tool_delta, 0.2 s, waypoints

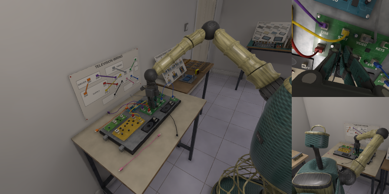R 6 646 866, 2 100 -1, 61 0 79, 10. Base. Camera 718, -4 55 83, 100 7 0

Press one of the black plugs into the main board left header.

R506500497500501500498 B500500500
